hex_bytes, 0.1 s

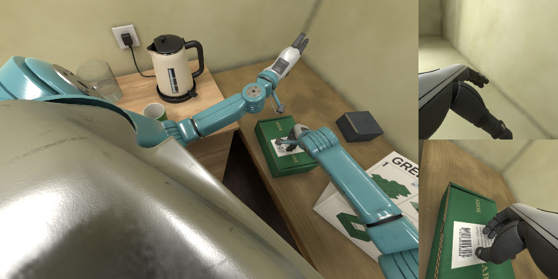R 313 567 312, 1 100 1, 42 -2 91, 29, tips 15 25 124, 21 69 125, 4 69 125. L 275 342 517, 49 38 79, -36 91 -22, 96, tips 15 12 123, 22 -104 125, 4 -106 125. Base. Head 45 60. Camera 658, 0 86 51, 100 0 0

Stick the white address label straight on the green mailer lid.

8287E47BC7FF80E801B0B800800800800800800800800800800800800800800800000800800800800800800800800800800800800800800
